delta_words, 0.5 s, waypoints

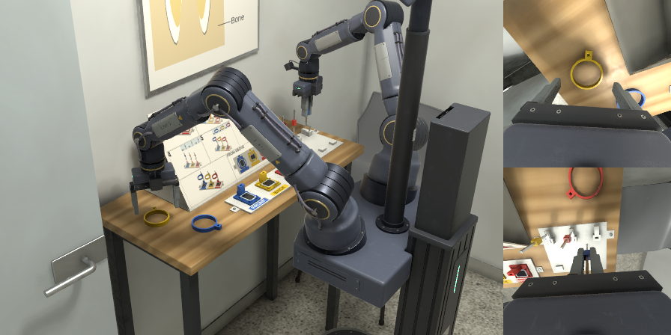R 188 903 1965, 0 100 0, 64 0 77, 11. L -265 957 1459, 0 100 0, 95 0 30, 100. Base. Camera 1868, 0 50 87, 100 0 0

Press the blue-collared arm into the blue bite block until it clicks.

R left 49 up 15 near 154 tipaway 0 close 11 L right 0 B500500500
